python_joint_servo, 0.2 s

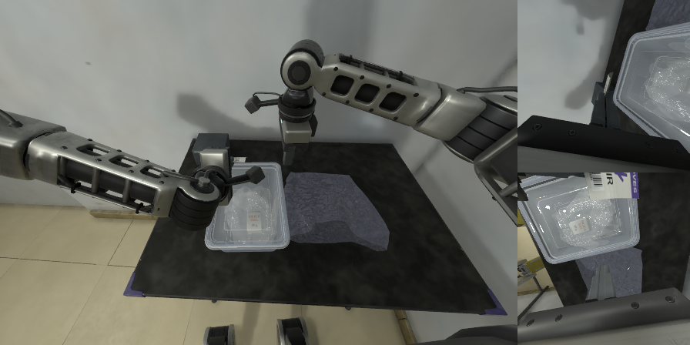R joints 80 31 -75 99 83 -101 -19, 442 -107 207, 0 0 -100, 100 -7 0, 0. L joints 91 25 -118 127 10 -83 24, 461 37 192, 87 -17 -46, -46 4 -89, 0. Torso joints 414. Base. Head -5 48. Camera 119 -7 525, 67 -6 -74, -9 -100 0
right.servo_j([1.392, 0.542, -1.315, 1.736, 1.447, -1.756, -0.334])
right.gripper.move(0.000)
left.servo_j([1.583, 0.440, -2.055, 2.210, 0.175, -1.452, 0.424])
left.gripper.move(0.000)
torso.move(0.414)
base.move(0.000, 0.000, 0.000)
head.move(-0.089, 0.836)

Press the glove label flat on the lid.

left.servo_j([1.522, 0.326, -2.014, 2.261, 0.220, -1.622, 0.451])
